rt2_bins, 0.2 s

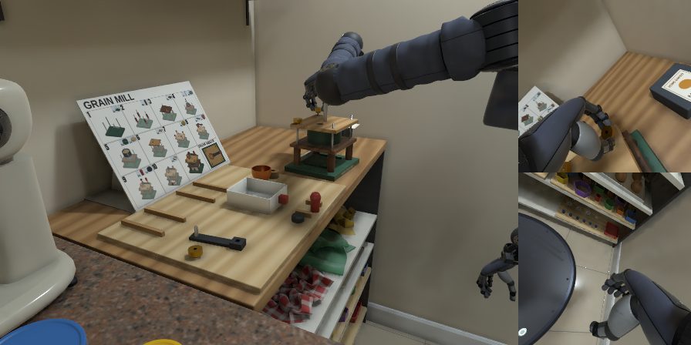R 96 -291 487, -37 0 -93, 93 0 -37, 60, tips 15 9 125, 21 84 126, 4 85 125, -12 85 122, -28 87 109. L 644 14 1079, 0 1 -100, -99 -17 0, 19, tips 16 -29 124, 24 -62 125, 7 -64 125, -11 -43 56, -22 -42 51. Camera -156 956 1308, 71 -61 -35, -65 -76 -1

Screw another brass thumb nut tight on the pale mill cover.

0 128 128 128 128 128 128 95 128 128 128 128 128 128 128 128 128 128 128 128 128 128 128 128 128 128 128 127 129 244 128 128 128 128 128 128 128 128 128 128 128 128 128 128 128
